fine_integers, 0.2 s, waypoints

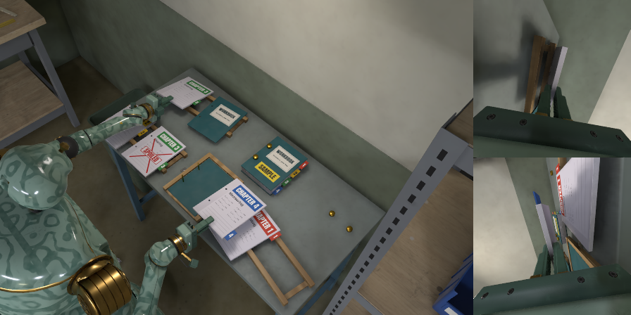R 454 -156 97, 99 -5 -11, -11 -1 -99, 7. L 730 408 73, 96 11 -27, 27 3 96, 7. Base. Camera 62 -676 1353, 42 42 -81, 71 -70 1
45352,-15621,9704,-12809,13202,-12042,738,72995,40831,7304,13431,15072,11359,738,0,0,0

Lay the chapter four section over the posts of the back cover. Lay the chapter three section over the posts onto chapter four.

46189,-5766,9827,-12853,12911,-11920,0,72939,40844,7289,13428,15110,11296,21,0,-11,4
